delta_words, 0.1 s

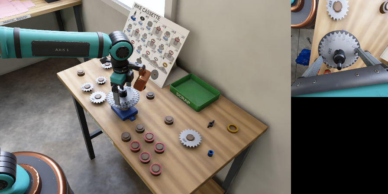R -90 678 744, 0 100 0, 33 0 94, 110. Base. Camera 789, 0 69 73, 100 0 0

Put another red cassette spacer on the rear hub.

R right 11 up 15 near 17 B500500500
